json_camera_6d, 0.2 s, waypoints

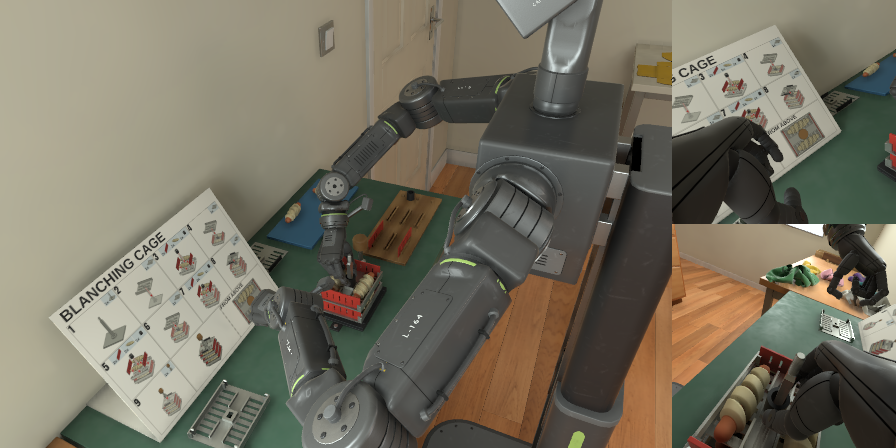R 31 119 1144, 41 82 40, -44 56 -70, 10, tips 14 23 105, 13 55 106, 5 37 56, -8 35 50, -18 34 45. L -106 178 988, 15 53 83, 80 43 -41, 19, tips 14 -18 91, 14 -61 92, 5 -37 62, -8 -34 55, -18 -33 50. Base. Camera 855, -5 -80 -59
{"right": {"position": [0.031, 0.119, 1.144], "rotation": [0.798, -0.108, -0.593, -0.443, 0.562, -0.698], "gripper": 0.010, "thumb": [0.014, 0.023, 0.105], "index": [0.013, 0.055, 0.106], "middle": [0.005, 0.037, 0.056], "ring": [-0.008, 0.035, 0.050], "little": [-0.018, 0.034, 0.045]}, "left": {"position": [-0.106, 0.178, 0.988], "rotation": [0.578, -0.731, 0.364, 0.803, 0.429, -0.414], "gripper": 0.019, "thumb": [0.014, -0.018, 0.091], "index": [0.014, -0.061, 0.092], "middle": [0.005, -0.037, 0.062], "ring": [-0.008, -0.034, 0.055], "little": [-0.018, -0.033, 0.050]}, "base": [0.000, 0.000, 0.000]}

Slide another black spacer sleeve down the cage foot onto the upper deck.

{"right": {"position": [0.030, 0.112, 1.139], "rotation": [0.797, -0.108, -0.594, -0.443, 0.563, -0.698], "gripper": 0.015, "thumb": [0.013, 0.019, 0.105], "index": [0.013, 0.057, 0.106], "middle": [0.005, 0.037, 0.056], "ring": [-0.008, 0.035, 0.050], "little": [-0.018, 0.034, 0.045]}, "left": {"position": [-0.134, 0.220, 0.966], "rotation": [0.572, -0.733, 0.369, 0.808, 0.425, -0.408], "gripper": 0.019, "thumb": [0.014, -0.018, 0.091], "index": [0.014, -0.061, 0.092], "middle": [0.005, -0.037, 0.062], "ring": [-0.008, -0.034, 0.055], "little": [-0.018, -0.033, 0.049]}, "base": [0.000, 0.000, 0.000]}
